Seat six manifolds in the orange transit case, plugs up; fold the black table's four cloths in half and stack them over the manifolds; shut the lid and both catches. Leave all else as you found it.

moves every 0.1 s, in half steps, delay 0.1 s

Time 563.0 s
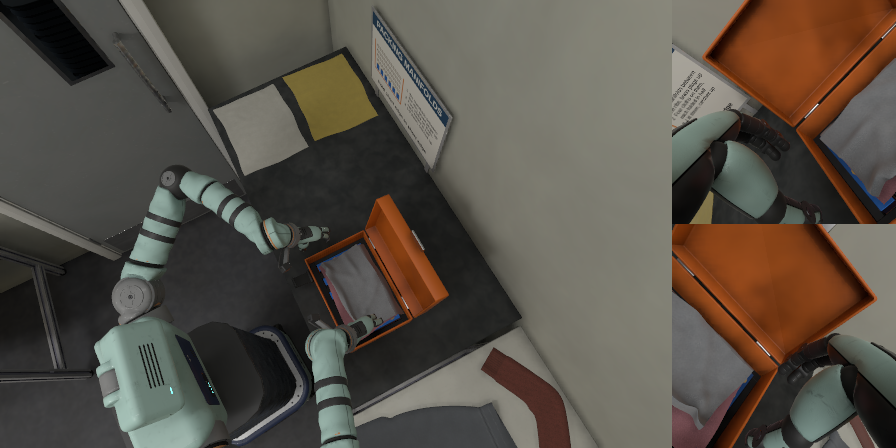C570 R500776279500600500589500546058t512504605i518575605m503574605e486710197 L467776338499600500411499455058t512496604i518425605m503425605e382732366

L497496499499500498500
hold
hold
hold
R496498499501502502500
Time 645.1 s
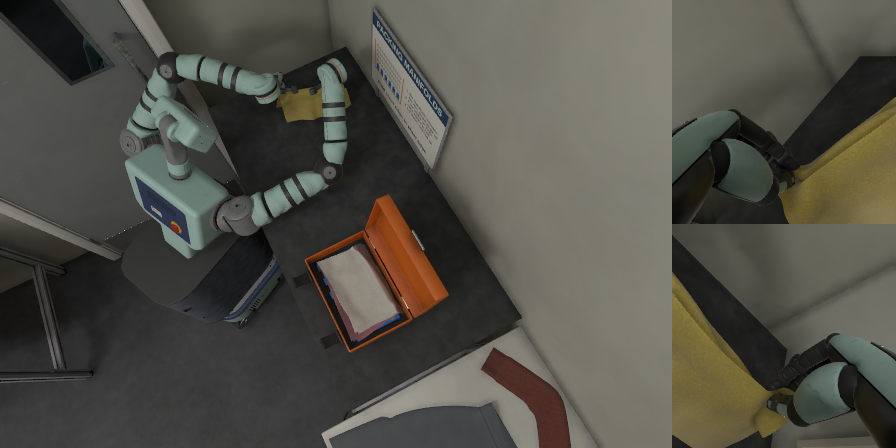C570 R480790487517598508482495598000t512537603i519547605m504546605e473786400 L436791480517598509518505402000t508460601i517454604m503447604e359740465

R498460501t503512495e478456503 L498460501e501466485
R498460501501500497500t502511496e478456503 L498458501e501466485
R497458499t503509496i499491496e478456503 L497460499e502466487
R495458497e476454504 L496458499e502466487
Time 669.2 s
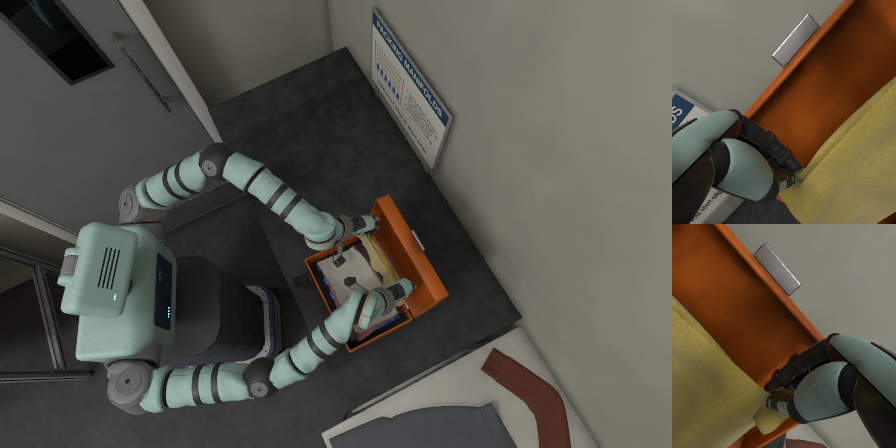C570 R526767302515599507588483545000t512538604i519546606m504545606e441749249 L506767342515599508412517455000t508460601i517456604m503447604e417709368

R501514502 L501514502
R498514501 L498514501
R496514499 L498514501
R495514497 L498514501
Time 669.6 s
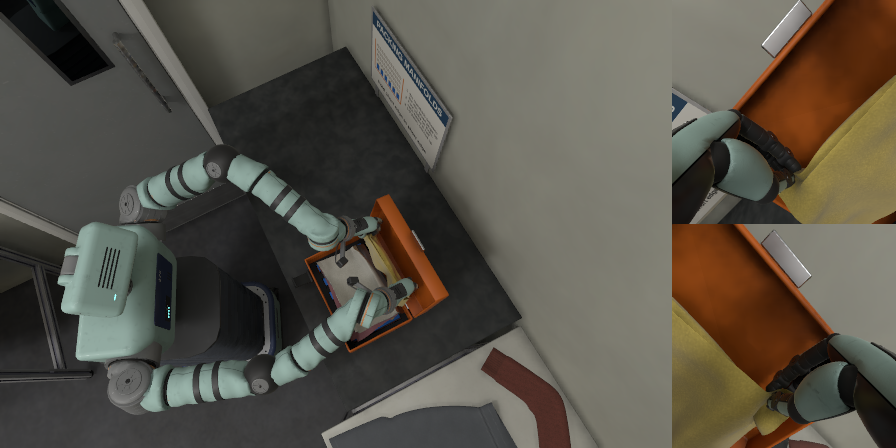C570 R528771303515599507588483545000t512537604i519546606m504545606e440750250 L507771343515599508412517455000t508460601i517456604m503447604e418711369

R495512497 L498512501
R496508499 L496510501
R496504499 L496506499
R496502499 L496502501
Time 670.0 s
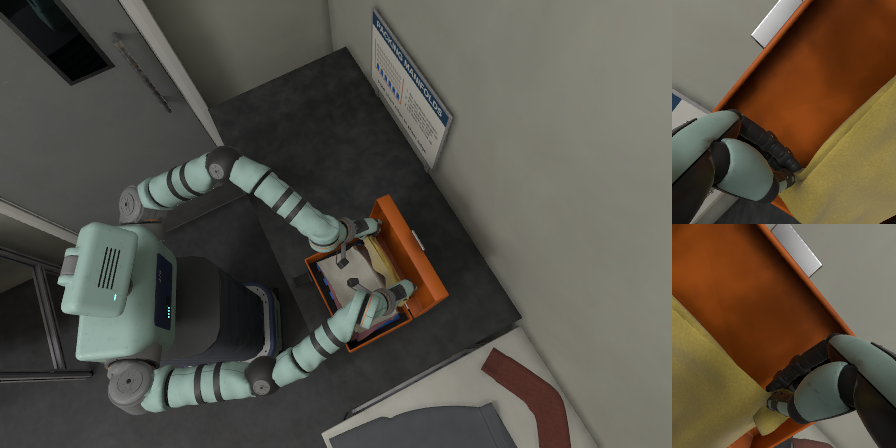C570 R528774303515599507588483545000t512537604i519546606m504545606e440752249 L507774343516598508412517455000t508460601i517456604m503447604e419713369

R496500499
hold
hold
hold
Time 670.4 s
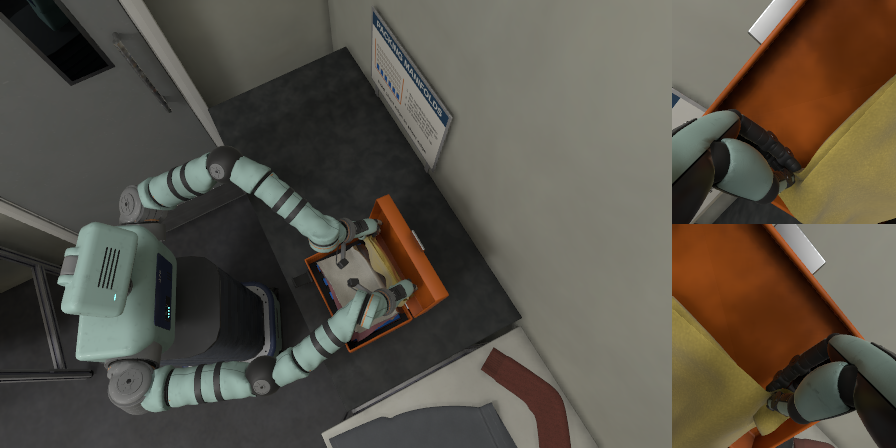C570 R528775303515599507588483545000t512537604i519546606m504545606e440753250 L507775343516598508412517455000t508460601i517456604m503447604e419713369

hold
R493496498
hold
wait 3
R493496498 L495498497
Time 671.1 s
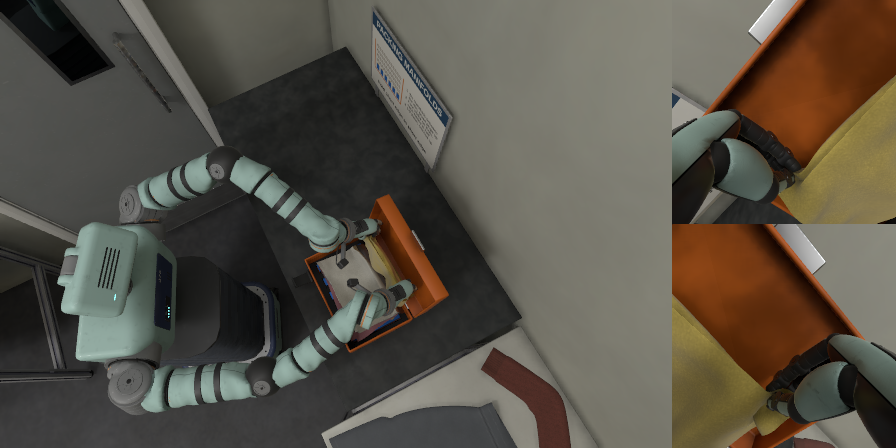C570 R527775303515599507588483545000t512537604i519546606m504545606e440753249 L507775343516598508412517455000t508460601i517456604m503447604e419713369

R491498497 L492498496
R485500494 L488498496
R482500491501500502500 L484500495499500503500
R480500490 L480502492
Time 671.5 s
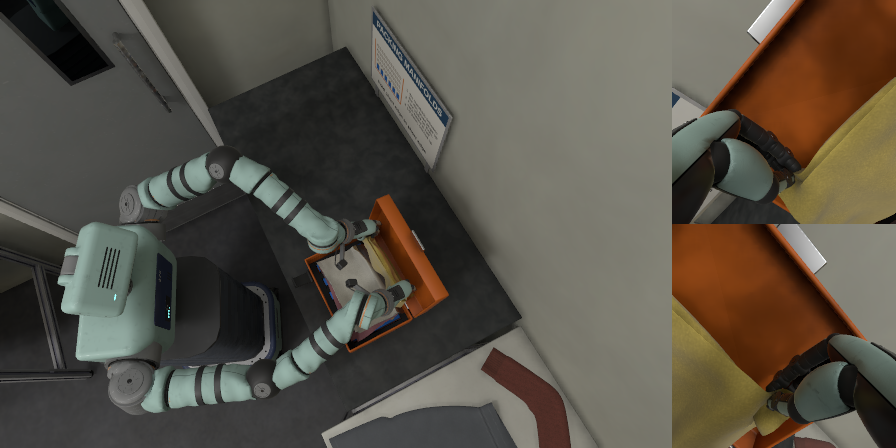C570 R526775302516599507588483545000t512537604i519546606m504545606e441755247 L506775342516598508412517455000t508460601i517456604m503447604e418713369

R478500492501500502500 L480502490
R478502491 L478500492501500502500
R476502491 L478500492499500503500
R477502489499498503500 L478502492
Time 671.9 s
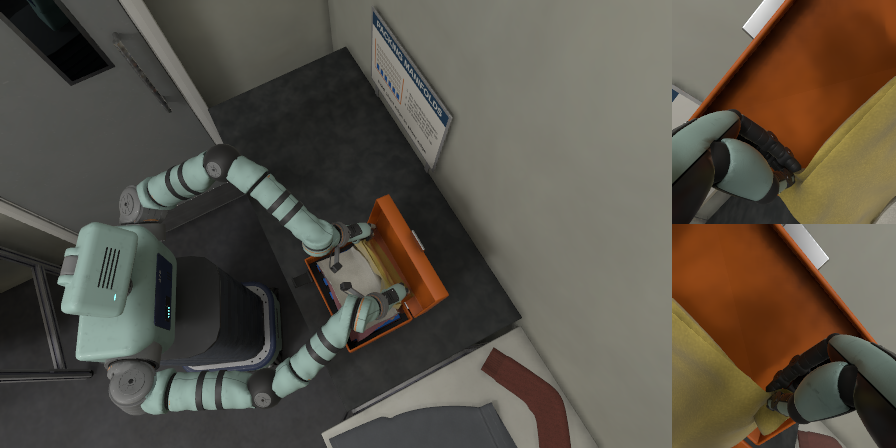C570 R522776301514599508588484544000t512537604i519546606m504545606e440758242 L502776340514599507412516455000t508460601i517456604m503447604e418711369

R478502491 L478502491499500503500
R478504492499500503500 L478504491
R480506490 L478506492
R478506492499500503500 L478508492499500503500
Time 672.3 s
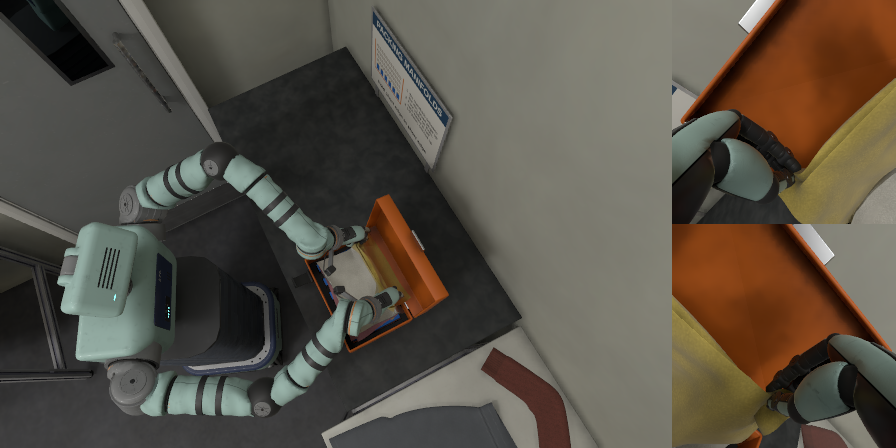C570 R518778298513599507588485545000t512537604i519546606m504545606e440760237 L498778338513599506412514455000t508460601i517456604m503447604e417710369

R478510492 L480510492
R480512492499500503500 L481512494499500503500
R480514492 L479514494
R478514492501500502500 L478514492
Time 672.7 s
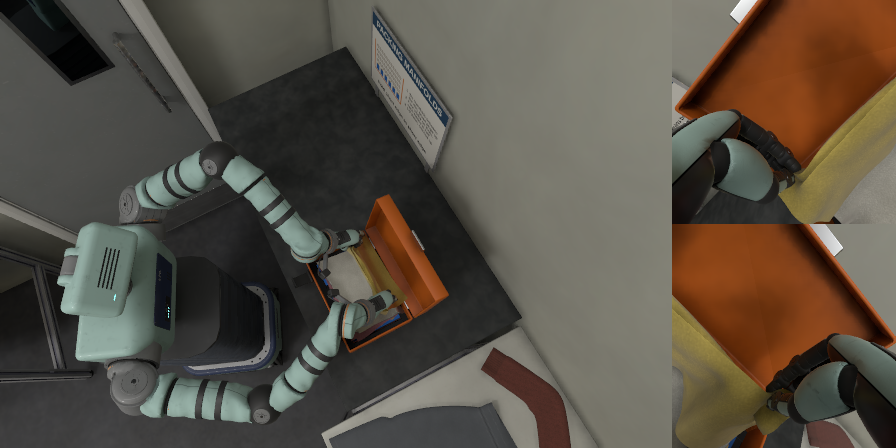C570 R514780297512599506588487545000t512537604i519546606m504545606e439763233 L494781336511599506412513455000t508460601i517456604m503447604e416709370

R478514492499500503500 L480514492499500503500
R481514494 L481514494
R481514494499500503500 L479514494499500503500
R481514494 L481514494
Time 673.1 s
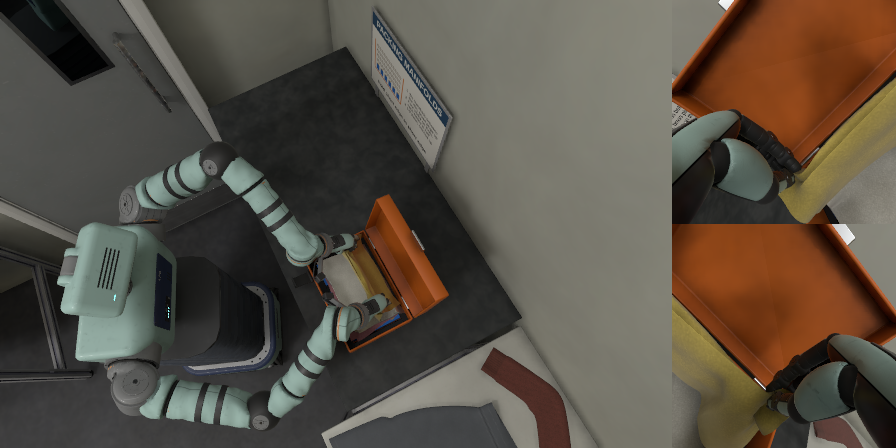C570 R510784295511599505588488545000t512537604i519546606m504545606e438767229 L490784335510599505412511455000t508460601i517456604m503447604e416709370

R481514494499500503500 L481514494
R481514494 L481514494499500503500
R481514494 L481514494
R483514493 L484514495
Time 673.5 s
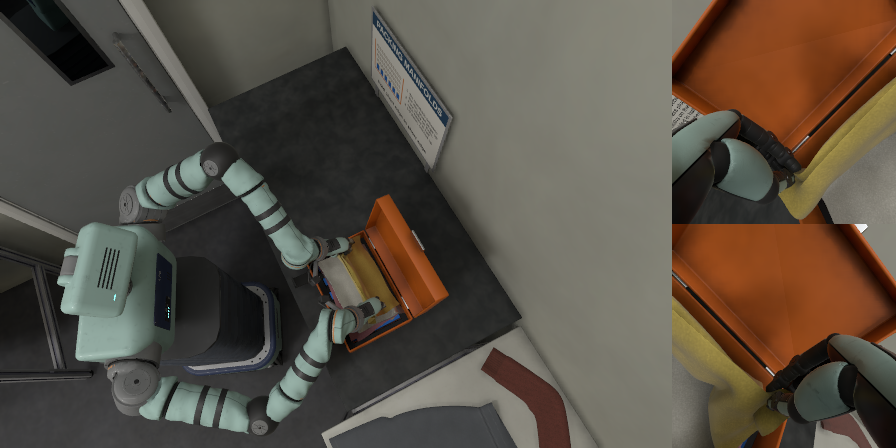C570 R506788293509599505589490545000t512538604i519546606m504545606e437769226 L486788333509600504411510455000t508460601i517456604m503447604e417710369

R483514493499500503500 L484514495
R483512493 L481514494499500503500
R481512494 L481514494
R481514494499500503500 L482514496
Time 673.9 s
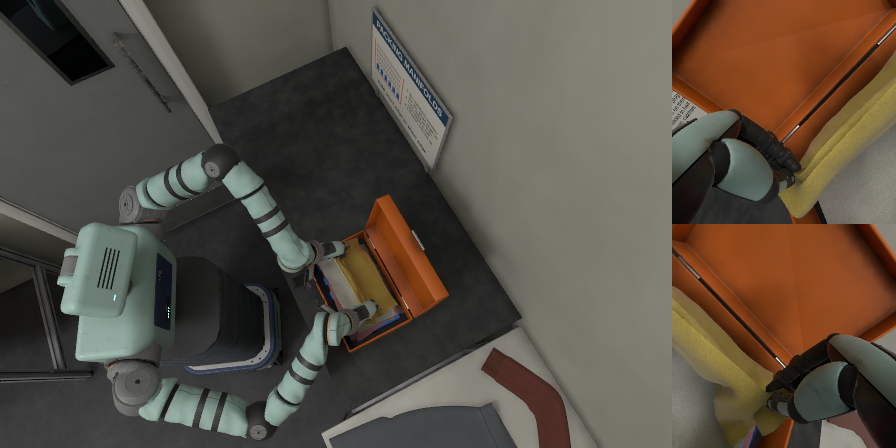C570 R503792292508600504589491545000t512538604i519546606m504545606e435772223 L483792332508600504411509455000t508460601i517456604m503447604e417711369

R484514495 L484512495499500503500
R484512495 L484512495
R486508496 L486510496
R491504497501498502500 L491506497
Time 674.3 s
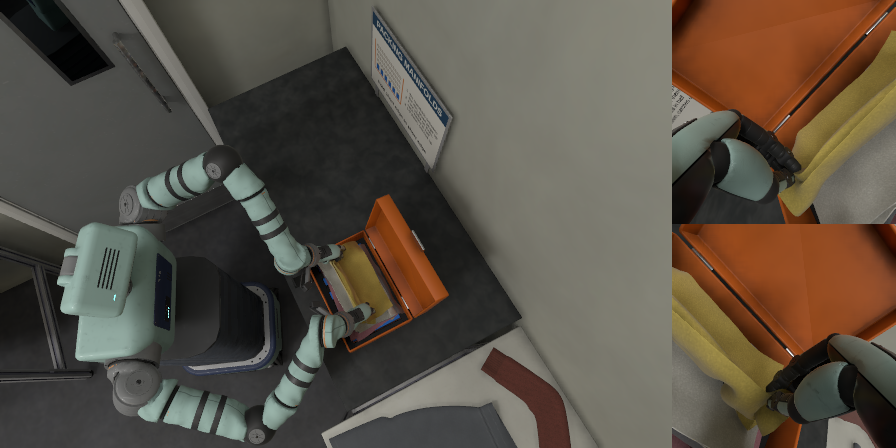C570 R499796290507600504589492545000t512538603i519546606m504545606e434774220 L479796330506600503411507454000t508460601i517456604m503447604e418711368

R493502498 L493502498
R496500499
L496498501
hold
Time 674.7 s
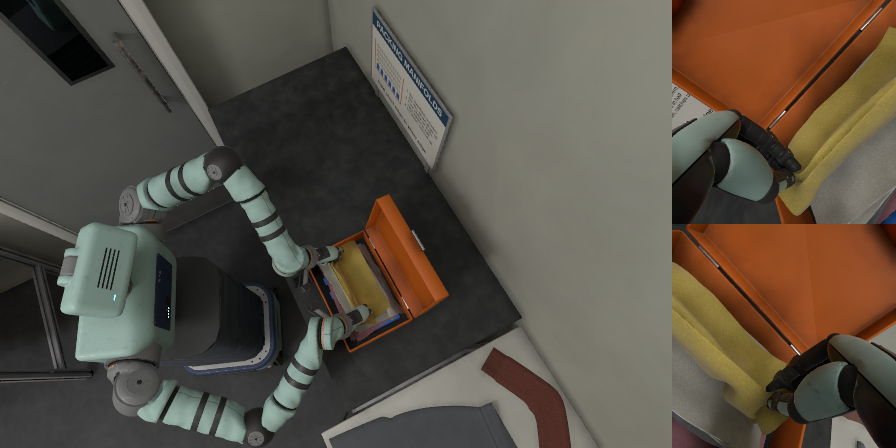C570 R498797290506600504589493546000t512538603i519546606m504545606e433775219 L478797330506600503411507454000t508460601i517456604m503447604e418712368

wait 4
R499496503
hold
hold
hold
R501494502 L501494502
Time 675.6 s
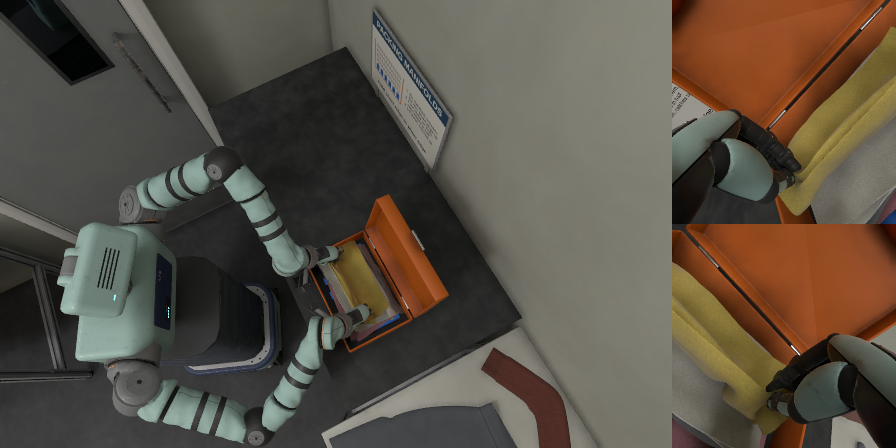C570 R498797290506600504589493546000t512538603i519546606m504545606e433775219 L478797330506600503411507454000t508460601i517456604m503447604e418712368

R503490503499502498500 L503490503501500497500
R508486504501502496500 L508484504
R512480504501500496500 L511480507501500496500
R515474508501500496500 L513476508502500493500
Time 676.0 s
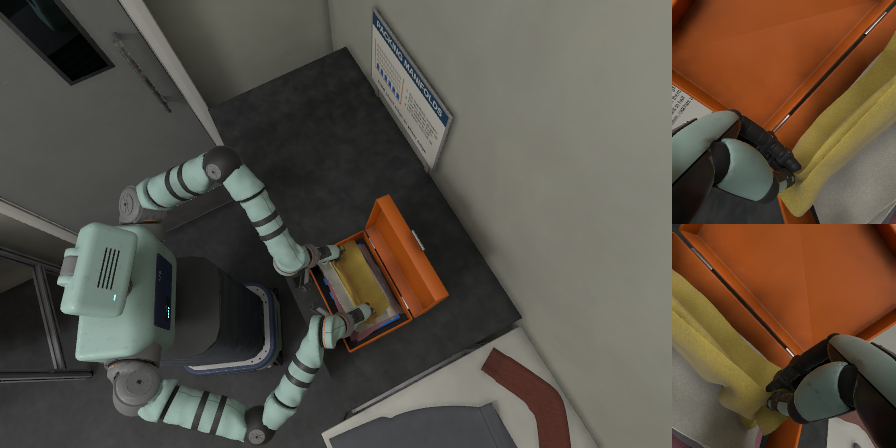C570 R500795291508600504589491545000t512538603i519546606m504545606e434774220 L480795330507600504411508455000t508460601i517456604m503447604e418711368

R516472509502500493500 L516474509504500492500
R518472509502500493500 L518472509504500494500
R518472509502500493500 L518470509503500495500
R518472509504500492500 L518472511502500493500
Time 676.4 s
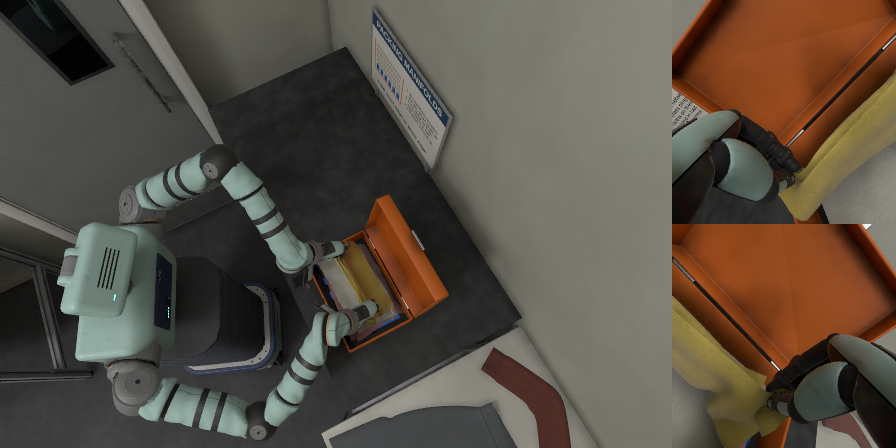C570 R505790293512599505588487545000t512537604i519546606m504545606e435772223 L484790332512599506412514455000t508460601i517456604m503447604e417709368

R518472509504500492500 L518472511504500492500
R518470509504500492500 L518472509504500492500
R517470507504500492500 L518472509504500492500
R517472507504500492500 L518472509504500492500
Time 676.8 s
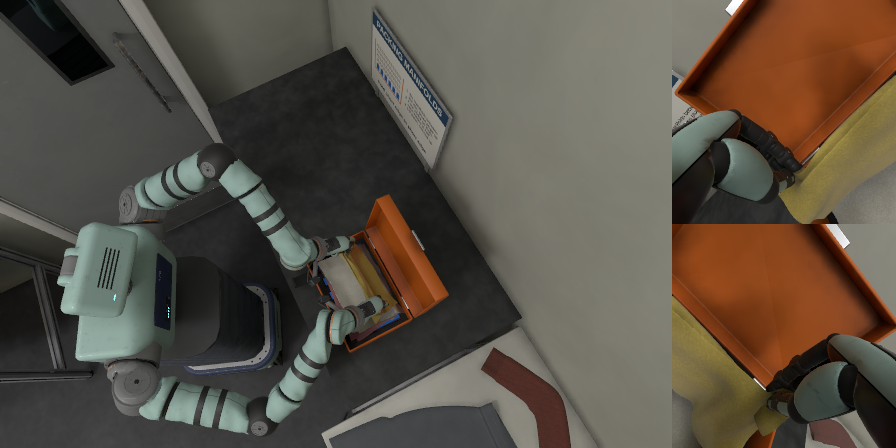C570 R510784295517598508587481545000t512537604i519546606m504545606e437769226 L489784334517598509413519455000t508460601i517456604m503447604e416708368

R518470509504500492500 L518470509504500492500
R518470509504500492500 L518472509504500492500
R516472509503500491500 L518472509503500491500
R517472507505500490500 L517472507505500490500
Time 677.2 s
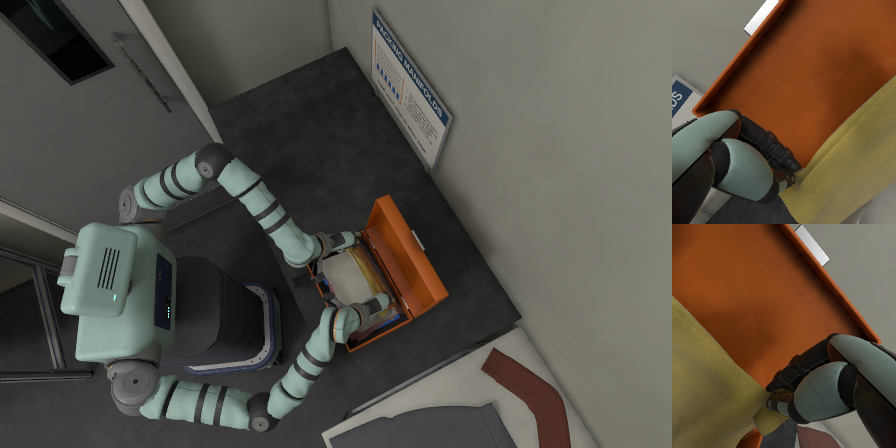C570 R514778296522597511586475544000t512537604i519546606m504545606e438767229 L494778336523597511414525456000t508460601i517456604m503447604e415707367

R517474507506500492500 L516472509506500492500
R515478508504500492500 L516474509504500492500
R516478509503500491500 L518478509503500491500
R518482509505500490500 L518480509505500490500
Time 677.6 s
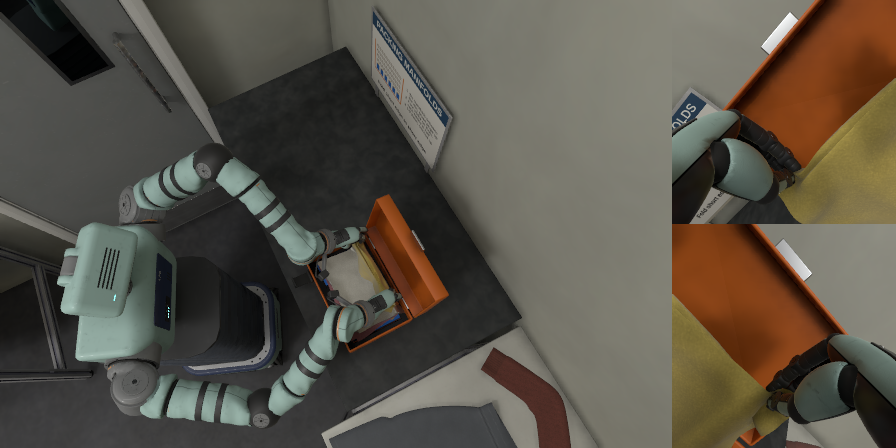C570 R519774298528595514584468543000t512537604i518546606m504545606e439765231 L498773338529595514416532457000t508460601i517456604m503447604e415706366

R518486509505502490500 L518482509506500492500
R516488509503500491500 L516484509504500492500
R515492508504500492500 L516486509504500492500
R513496508504500494500 L516492509502500493500
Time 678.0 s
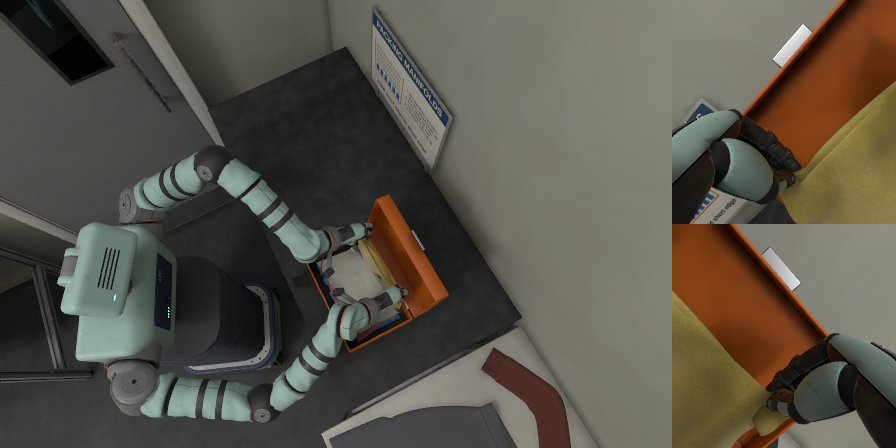C570 R524771300534592517582462542000t512537604i518546606m504545606e439764234 L503770340534592518418539458000t508460601i517456604m503447604e415706365

R513498508503500495500 L513496508503500495500
R513500508 L513498508
R511504509 L513500508
R511506509 L511502509499500498500
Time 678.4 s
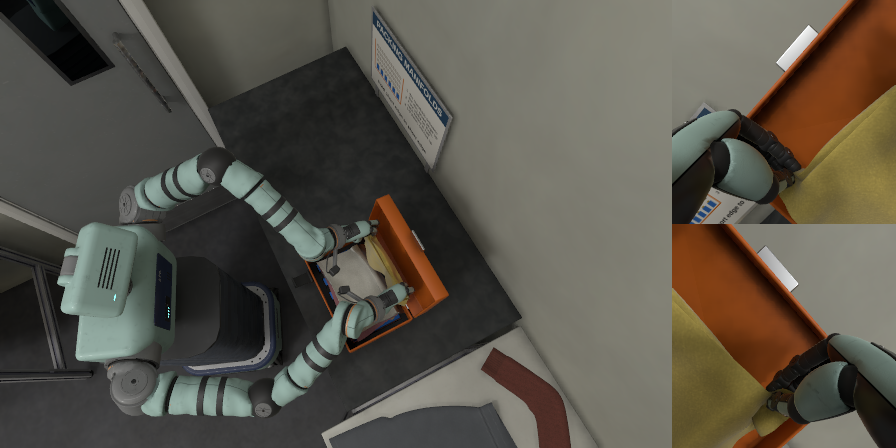C570 R527772302537591519581459541000t512537604i518546606m504545606e439764237 L507770342537591519419541458000t508460601i517456604m503447604e416708365

R511506507501500497500 L511502509
R508506506 L509502508501500497500
R508508506 L508506506
R506508504 L506508504
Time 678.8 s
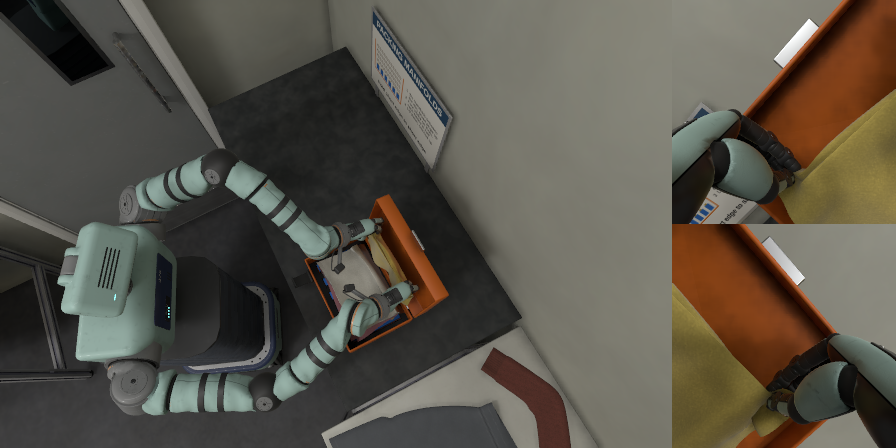C570 R530774304537591519581458541000t512537604i518546606m504545606e440763240 L510771344538591519419542458000t508460601i517456604m503447604e417710365

R503512503 L503510503
R501512502 L501510502
R498512501 L501510502
R498512501 L499510503
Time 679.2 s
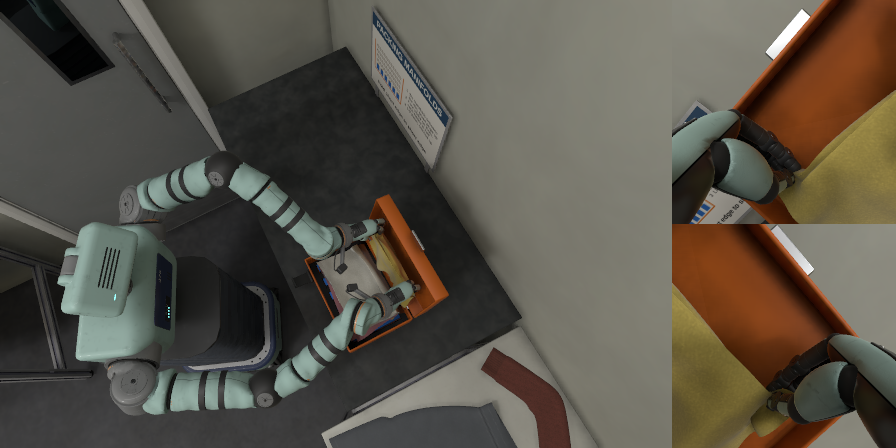C570 R532777304537591519581458541000t512537604i518546606m504545606e440764242 L511774344538591519419542459000t508460601i517456604m503447604e419712365

R498512501 L498512501
R496510499 L496510501
R496508499 L496508501
R496504499 L496504499
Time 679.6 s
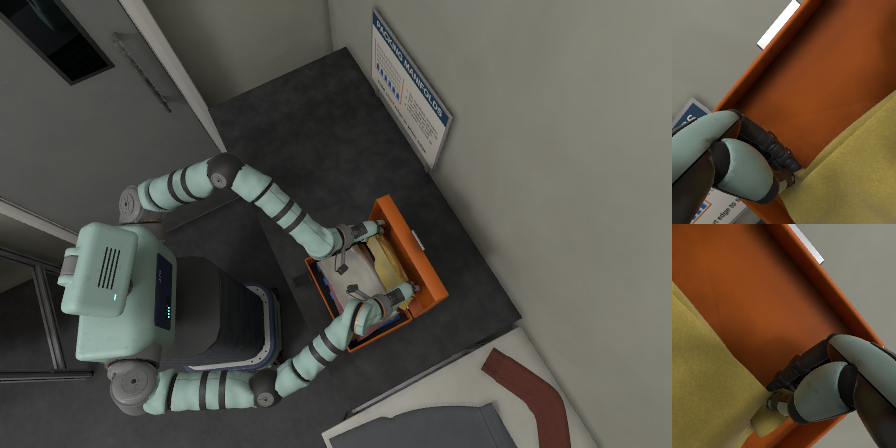C570 R532780304538591519581458541000t512537604i518546606m504545606e439765242 L511777344538591519420542459000t508460601i517456604m503447604e420714365

R496502499 L496502499
hold
hold
L498496501
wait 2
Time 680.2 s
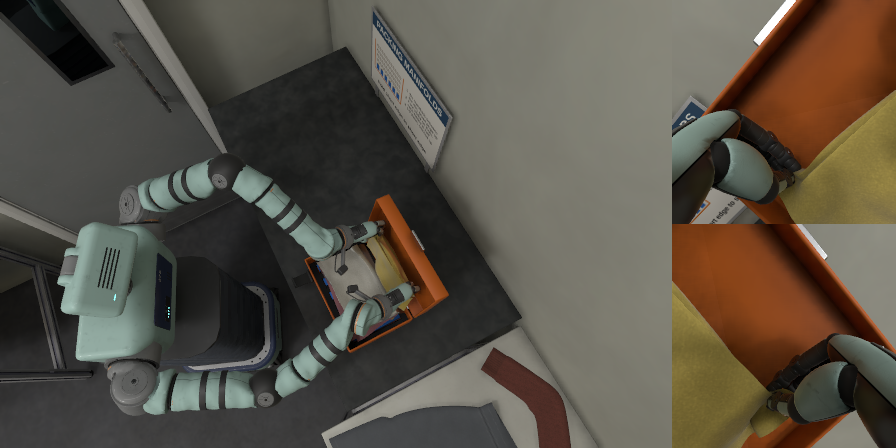C570 R532781304538591519581458541000t512537604i518546606m504545606e439766242 L511778344538591519420542458000t508460601i517456604m503447604e420714364

R494496500 L496494499
R494494500 L496492499
R493492498 L496488499
R493490498 L496484499
R493490498 L493480498
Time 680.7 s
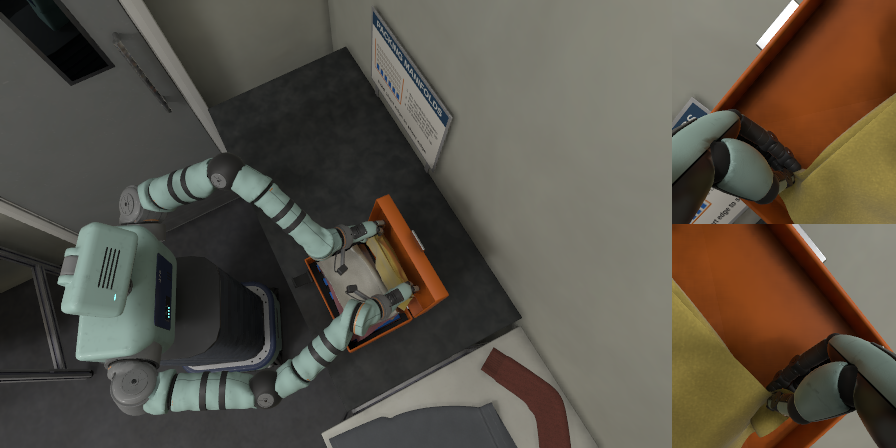C570 R531781304538591519581458541000t512537604i518546606m504545606e439766242 L511776344538591519420542459000t508460601i517456604m503447604e420714364

R491488499 L493480498
R491488499 L493480498
R493488498 L493482498
R491490497 L493482498
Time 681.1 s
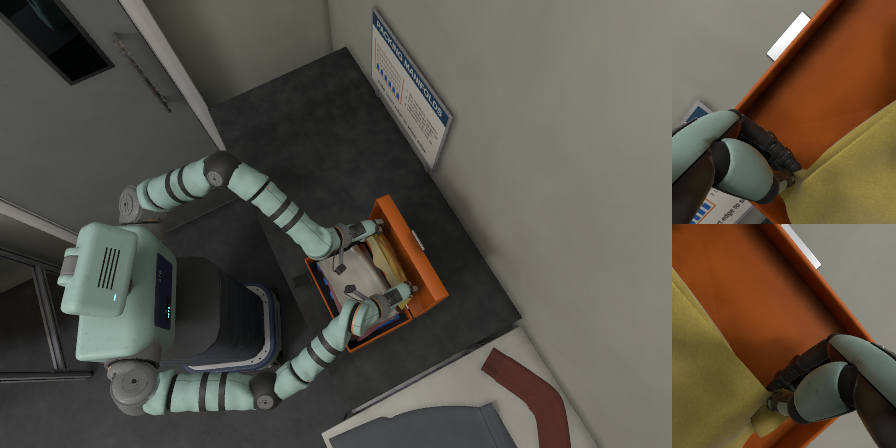C570 R530779304538591519581458541000t512537604i518546606m504545606e439766241 L510773343538591519420542458000t508460601i517456604m503447604e418711365

R489492497 L492484496
R486494496 L488490496499500503500
R483496493498500501500 L485494494
R483496493 L483496493
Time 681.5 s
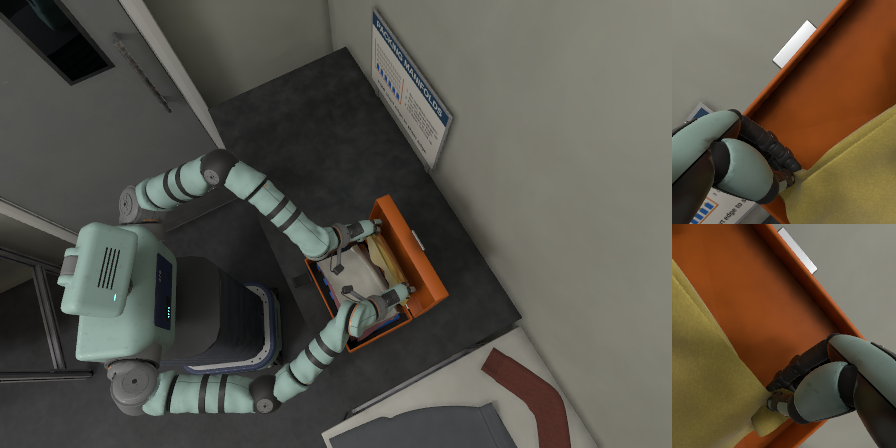C570 R528778303538591519581458541000t512537604i518546606m504545606e439767239 L509771343537591519419541458000t508460601i517456604m503447604e417710365

R485498492499500503500 L483500493
R485500494 L485502494499500503500
R488504496 L488504496
R490506495 L491508497
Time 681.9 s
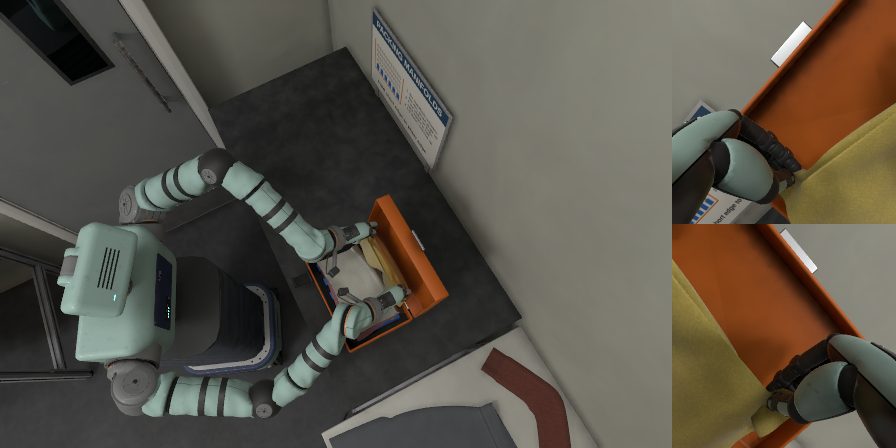C570 R526779302537591518581459541000t512537604i518546606m504545606e438768236 L506771341536592518419540458000t508460601i517456604m503447604e416708365

R491506497499500503500 L491510499
R491506497 L491510499499500503500
R491504497 L489508497
R488504496 L488508496
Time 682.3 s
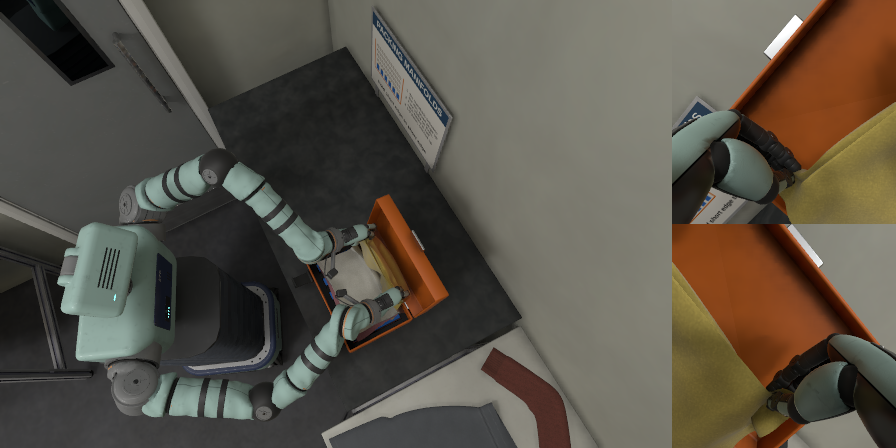C570 R524781301536592518582460542000t512537604i518546606m504545606e438770234 L504774340535592518418539458000t508460601i517456604m503447604e417709365

R486506496499498503500 L486508496
R485506494 L484508495
R485504494 L484508495
R485502494 L485508494499498503500
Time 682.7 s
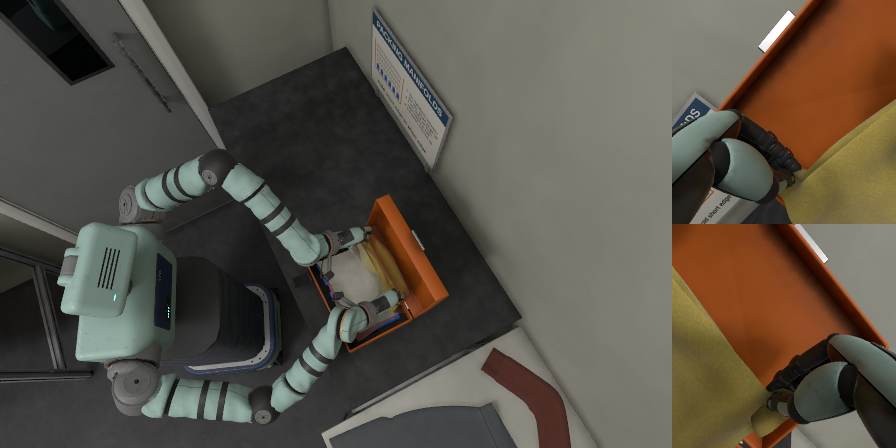C570 R522783300534592517582461542000t512537604i518546606m504545606e437771232 L502777339535592518418539458000t508460601i517456604m503447604e417709364

R485504494 L484508495
R485506494501498502500 L484508495
R485504494 L484508495
R484504497 L484508495
